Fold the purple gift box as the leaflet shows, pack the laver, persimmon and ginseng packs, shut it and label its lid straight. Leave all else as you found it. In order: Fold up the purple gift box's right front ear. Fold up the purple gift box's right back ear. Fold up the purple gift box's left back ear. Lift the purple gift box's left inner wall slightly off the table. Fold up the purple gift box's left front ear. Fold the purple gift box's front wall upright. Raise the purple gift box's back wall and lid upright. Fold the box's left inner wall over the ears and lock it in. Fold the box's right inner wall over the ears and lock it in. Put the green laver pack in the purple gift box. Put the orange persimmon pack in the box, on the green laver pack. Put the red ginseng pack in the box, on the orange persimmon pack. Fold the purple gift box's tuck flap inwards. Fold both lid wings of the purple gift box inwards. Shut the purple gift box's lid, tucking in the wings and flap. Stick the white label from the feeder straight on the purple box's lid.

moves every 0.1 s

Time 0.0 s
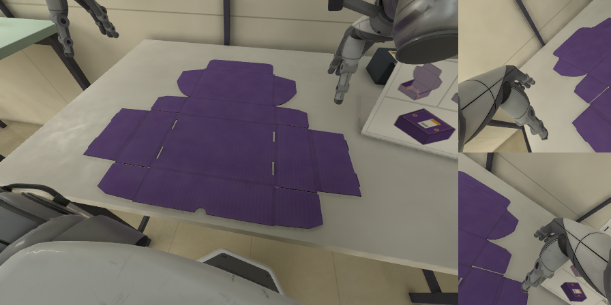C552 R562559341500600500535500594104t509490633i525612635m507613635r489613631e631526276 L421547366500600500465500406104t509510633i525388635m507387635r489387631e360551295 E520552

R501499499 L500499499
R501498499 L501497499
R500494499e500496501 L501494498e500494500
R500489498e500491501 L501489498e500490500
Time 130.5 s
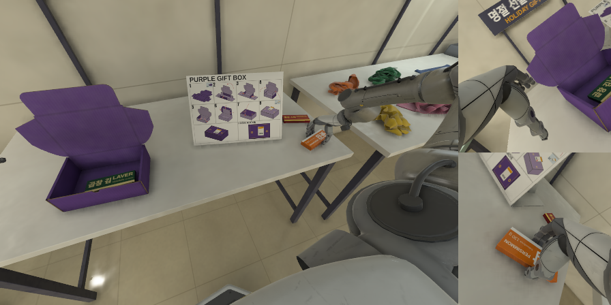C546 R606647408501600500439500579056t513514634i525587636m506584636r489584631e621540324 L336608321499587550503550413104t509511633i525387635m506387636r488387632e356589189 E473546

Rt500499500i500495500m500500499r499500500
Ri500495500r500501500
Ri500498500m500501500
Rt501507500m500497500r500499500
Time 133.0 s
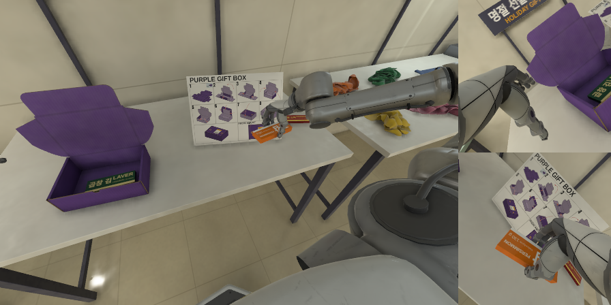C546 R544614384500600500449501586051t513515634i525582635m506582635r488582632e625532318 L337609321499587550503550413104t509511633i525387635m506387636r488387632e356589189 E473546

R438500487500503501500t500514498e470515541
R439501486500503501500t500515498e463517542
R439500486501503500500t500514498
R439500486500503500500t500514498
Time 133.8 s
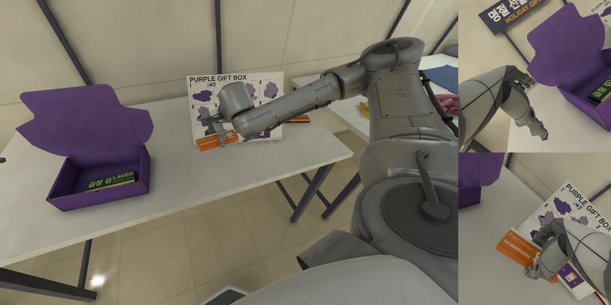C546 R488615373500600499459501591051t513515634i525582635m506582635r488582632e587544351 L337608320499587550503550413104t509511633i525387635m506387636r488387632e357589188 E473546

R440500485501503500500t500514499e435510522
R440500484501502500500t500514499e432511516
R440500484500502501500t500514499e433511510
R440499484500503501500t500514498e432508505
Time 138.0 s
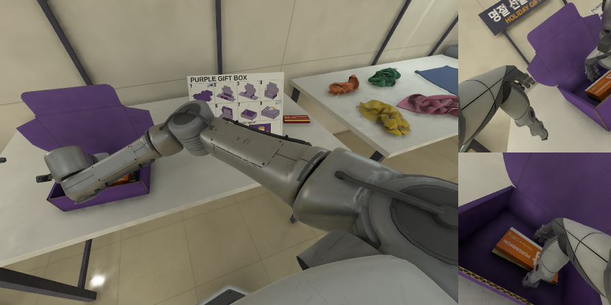C546 R390643348500600500474500597094t510496634i525606636m507606636r489606631e484571331 L337609321499587550503550413104t509511633i525387635m506387636r488387632e358590189 E473546

R501478500
R502460499e499477505
R504452499e501471507
R507454501e505472508
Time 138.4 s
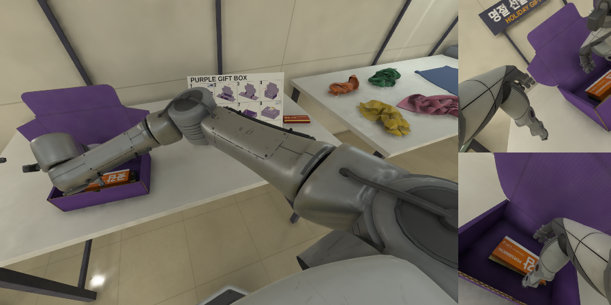C546 R390629348500600500474500597094t510496634i525606636m507606636r489607631e486562334 L337609321499587550503550414104t509511633i525387635m506387636r488387632e358590189 E473546

R517462504
R529471507500501500500
R545483512
R556492515499502499500e545493530 Le500501502
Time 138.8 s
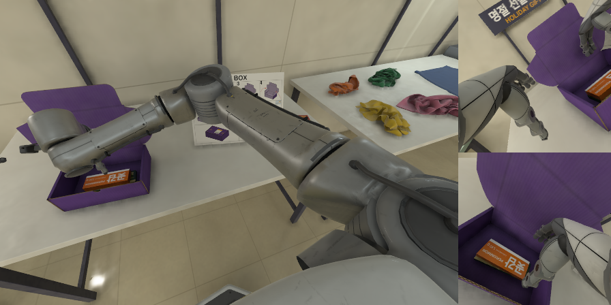C546 R398617350499600501475499597094t510496634i525606636m507606636r489607631e497554343 L337609321499587550503550414104t509511633i525387635m506387636r488387632e358590189 E473546

R562497516499502499500e550493529
R563499516e553496526
R563499516500501499500e555498523
R563498516499502499500e557496519
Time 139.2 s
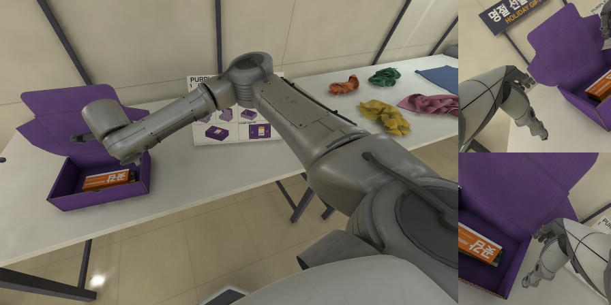C546 R423616357499600501477499597094t510496634i525606636m507606636r489607631e520552354 L337608320499587550503550414104t509511633i525387635m506387636r488387632e357589188 E473546

R564499516499502499500e558496515
R564499516e559496510
R563499516500502499500e558495506
R563500515e559497502
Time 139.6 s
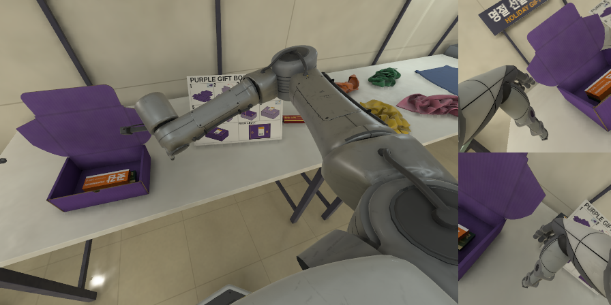C546 R453615364499600501479499598094t510496634i525606636m507606636r489607631e545550359 L337609320499587550503550413104t509511633i525387635m506387636r488387632e357590188 E473546

R563498515e562493498
R564499514499502499500e560494493
R564499514e562493489
R563499514e561492484
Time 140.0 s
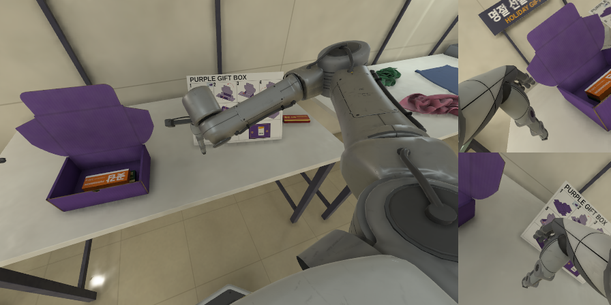C546 R476614370500600500481500598094t510496634i525606636m507606636r489607631e572547356 L337608320499587550503550414104t509511633i525387635m506387636r488387632e357589188 E473546

R562498514500502500500e560490480
R562499513e558490475
R562498513500502499500e553488472
R562498512
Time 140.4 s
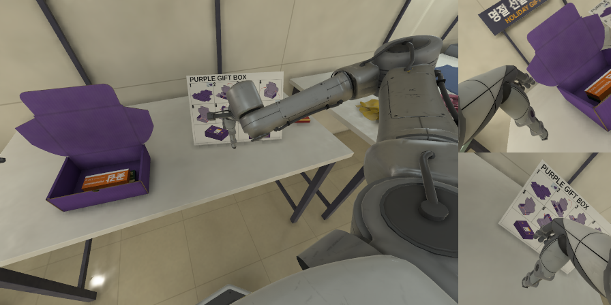C546 R502614376499600500483500599094t510496634i525606636m507606636r489607631e598542345 L337608320499587550503550413104t509511633i525387635m506387636r488387632e357589189 E473546

R563497512500502500500
R563498512
R562498512500502500500
R562498512
